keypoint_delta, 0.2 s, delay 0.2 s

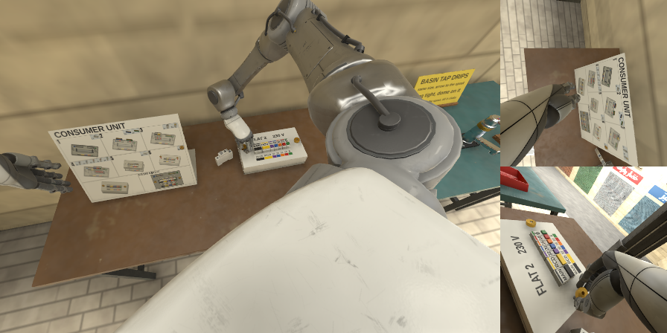R -23 664 510, 0 100 0, 63 0 -78, 17, tips 16 33 134, 25 65 135, 7 68 136, -12 47 60. L -448 405 283, 54 45 71, 53 -84 13, 40, tips 30 -104 101, 29 -155 104, 5 -166 111, -19 -156 105. Base. Head -43 58. Camera 759, 0 85 52, 100 0 0

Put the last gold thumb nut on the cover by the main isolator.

R500510500510501489491501513t497510497i499497499m500493497r500500500 L500500500t500500500i500500500m500501501r500500500 B500500500
